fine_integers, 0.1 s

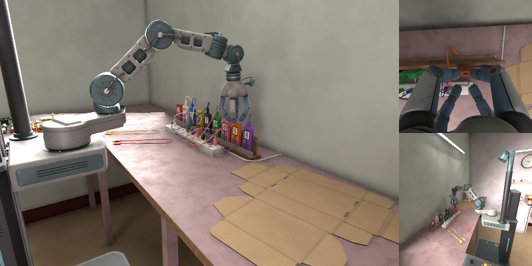R 689 -113 150, 10 -1 -99, -75 -66 -7, 32, tips 0 -26 157, 26 0 157, 0 25 158, -25 0 157. Base. Camera -42 -921 416, 54 79 -30, 83 -56 1
68866,-11274,14960,-28277,12802,-1490,3230,0,-2608,15741,2562,0,15735,0,2522,15767,-2492,0,15716,0,0,0

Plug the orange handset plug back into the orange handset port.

68825,-11255,15499,-28276,12804,-1492,3297,0,-2653,15789,2575,0,15731,0,2622,15767,-2692,0,15716,1,0,0
